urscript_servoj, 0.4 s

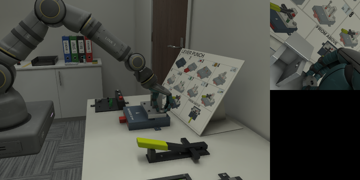R joints -14 38 -13 93 -6 14 22, 609 19 68, -1 1 -100, 98 -19 -1, 14, tips 13 24 104, 21 50 105, 5 52 106. Torso joints 502. Base. Camera 364 -678 385, 18 93 -31, 98 -20 -1
servoj([-0.2374, 0.6620, -0.2332, 1.6234, -0.0961, 0.2522, 0.3759])
rq_move(210)
set_thumb([0.013, 0.024, 0.104])
set_index([0.021, 0.050, 0.105])
set_middle([0.005, 0.052, 0.106])
set_torso([0.502])
set_base([0.000, 0.000, 0.0000])

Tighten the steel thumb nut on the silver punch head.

servoj([-0.3028, 0.6699, -0.3034, 1.6253, -0.0933, 0.2581, 0.4516])
rq_move(253)
set_thumb([0.016, 0.048, 0.095])
set_index([0.018, 0.040, 0.101])
set_middle([0.005, 0.038, 0.100])
